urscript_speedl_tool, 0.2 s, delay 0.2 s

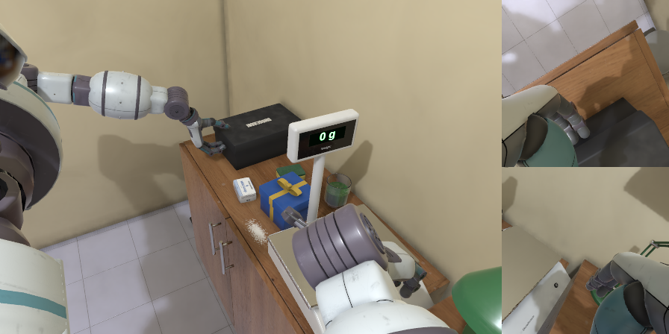R 189 543 328, 0 100 0, 89 0 45, 119, tips 21 -14 152, 30 130 154, 6 130 155. L -119 727 1125, 80 37 46, 32 -93 19, 56, tips 21 -22 153, 30 -97 154, 6 -99 155. Camera 1644, -1 62 79, 100 1 0

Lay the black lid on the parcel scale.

speedl(in_tool([0.000, 0.000, 0.000, 0.00, 0.00, 0.00]), a=5) # right
rq_move(0) # right
set_thumb([0.000, 0.000, 0.000]) # right
set_index([0.000, 0.000, 0.000]) # right
set_middle([0.000, 0.000, 0.000]) # right
speedl(in_tool([0.000, 0.007, 0.018, 0.00, 0.00, 0.00]), a=5) # left
rq_move(108) # left
set_thumb([0.000, 0.000, 0.000]) # left
set_index([0.000, 0.008, 0.000]) # left
set_middle([0.000, 0.000, 0.000]) # left
